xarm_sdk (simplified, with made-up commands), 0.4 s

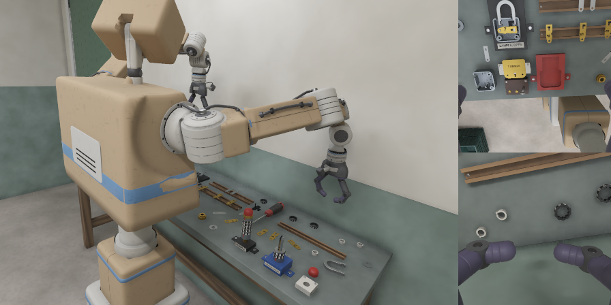R 519 -367 144, 7 -2 -100, 21 98 0, 31, tips 0 -24 130, 0 24 131. L 400 206 327, 0 0 -100, 0 -100 0, 126, tips 0 75 146, 0 -74 147. Base. Camera -345 -690 569, 69 65 -32, 70 -71 7
right.set_servo_cartesian([518.9, -366.9, 143.9, -179.8, 4.3, 168.0])
right.set_gripper_position(212)
right.move_thumb(0.0, -24.1, 130.5)
right.move_index(0.0, 24.0, 131.0)
left.set_servo_cartesian([399.5, 205.9, 326.6, 179.9, 0.1, 0.0])
left.set_gripper_position(850)
left.move_thumb(0.0, 74.6, 146.0)
left.move_index(0.0, -74.0, 146.6)
base.move(0.0, 0.0, 0.0)

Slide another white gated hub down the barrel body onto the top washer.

right.set_servo_cartesian([519.8, -369.5, 143.1, -180.0, 4.1, 168.1])
right.set_gripper_position(211)
right.move_thumb(0.0, -24.0, 130.5)
right.move_index(0.0, 23.9, 131.1)
left.set_servo_cartesian([400.4, 202.8, 326.9, 180.1, 0.2, 0.0])
base.move(28.7, -90.5, 0.1)
